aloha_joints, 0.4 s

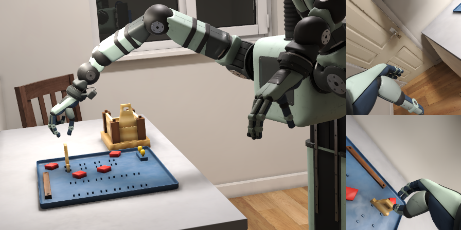R joints 125 14 -42 77 -34 -7 7, 587 -484 126, 0 1 -100, 96 -28 0, 20, tips 12 23 104, 20 56 105, 6 55 105, -8 34 55. L joints 156 -13 -59 121 -56 -13 -14, 437 352 266, 0 0 -100, -100 0 0, 81, tips 13 10 103, 18 -89 104, 3 -89 105, -11 -90 102. Torso joints 683. Base. Camera 1144 1218 554, -48 -85 -22, -86 50 -7
[2.716, -0.228, -1.030, 2.106, -0.977, -0.219, -0.238, 1.00, 0.013, 0.010, 0.103, 0.018, -0.089, 0.104, 0.003, -0.089, 0.105, -0.011, -0.090, 0.102, 2.178, 0.242, -0.738, 1.341, -0.592, -0.129, 0.126, 0.25, 0.012, 0.023, 0.104, 0.020, 0.056, 0.105, 0.006, 0.055, 0.105, -0.008, 0.034, 0.055, 0.683, 0.000, 0.000, 0.000]

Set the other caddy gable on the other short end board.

[2.717, -0.229, -1.030, 2.106, -0.977, -0.220, -0.238, 1.00, 0.013, 0.010, 0.103, 0.018, -0.089, 0.104, 0.003, -0.089, 0.105, -0.011, -0.090, 0.102, 2.157, 0.247, -0.729, 1.336, -0.587, -0.113, 0.120, 0.25, 0.013, 0.023, 0.104, 0.020, 0.055, 0.105, 0.006, 0.055, 0.105, -0.008, 0.034, 0.056, 0.683, 0.000, 0.000, 0.000]
